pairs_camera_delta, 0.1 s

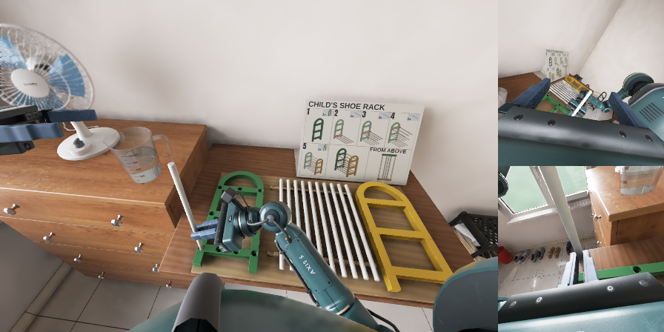R -130 168 505, -91 28 32, 6 -66 75, 10. L -301 -75 338, 97 -11 23, 25 41 -88, 110. Base. Camera 581, 0 -74 -67

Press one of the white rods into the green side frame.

R: position x=+0 y=-1 z=-1 rotation rx=+0.3 ry=+0.0 rz=+0.0 grip=-10 | L: position x=+0 y=+0 z=+0 | base forward=+0 left=+0 turn_left=+0.0
